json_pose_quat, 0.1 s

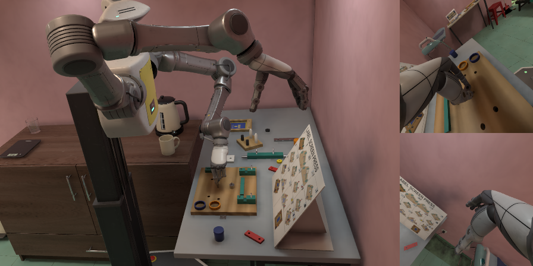R 535 -410 555, 0 0 -100, 100 0 0, 104, tips 9 -10 133, 25 112 135, 7 113 135, -11 113 131. L 347 -13 56, -1 -4 -100, 11 99 -4, 6, tips 16 -36 134, 17 -68 135, 7 -48 68, -11 -47 60. Base. Camera 399 -1259 922, -7 89 -45, 99 3 -11
{"right": {"position": [0.535, -0.410, 0.555], "rotation": [0.001, -0.707, -0.707, 0.000], "gripper": 0.104, "thumb": [0.009, -0.010, 0.133], "index": [0.025, 0.112, 0.135], "middle": [0.007, 0.113, 0.135], "ring": [-0.011, 0.113, 0.131]}, "left": {"position": [0.347, -0.013, 0.056], "rotation": [0.006, -0.055, -0.998, 0.018], "gripper": 0.006, "thumb": [0.016, -0.036, 0.134], "index": [0.017, -0.068, 0.135], "middle": [0.007, -0.048, 0.068], "ring": [-0.011, -0.047, 0.060]}, "base": [0.000, 0.000, 0.000]}

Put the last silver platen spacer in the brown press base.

{"right": {"position": [0.535, -0.411, 0.555], "rotation": [0.002, -0.707, -0.707, 0.000]}, "left": {"position": [0.348, -0.014, 0.050], "gripper": 0.000, "thumb": [0.016, -0.049, 0.130], "index": [0.018, -0.055, 0.131], "ring": [-0.011, -0.046, 0.061]}}
